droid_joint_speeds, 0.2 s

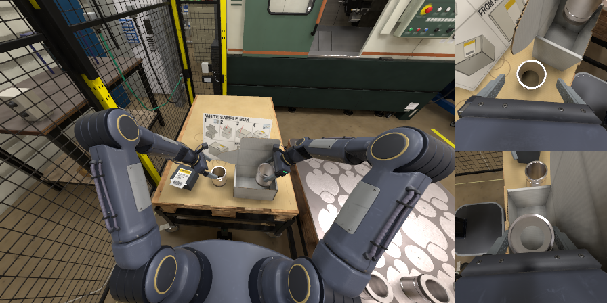R joints 10 39 3 96 18 48 71, 493 -145 325, 0 57 -82, 100 -1 0, 86. L joints 0 42 -10 103 47 31 64, 516 129 293, 24 -55 -80, -92 -40 0, 110. Torso joints 349. Base. Head 5 48. Camera 52 6 952, 66 6 -75, 9 -100 0

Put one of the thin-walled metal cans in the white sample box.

[0.12, 0.32, 0.02, 0.00, 0.05, -0.29, -0.22, 0.29, 0.05, 0.15, 0.09, -0.03, 0.09, -0.12, -0.10, 0.00, 0.000, 0.000, 0.000, 0.00, 0.00, 0.00]
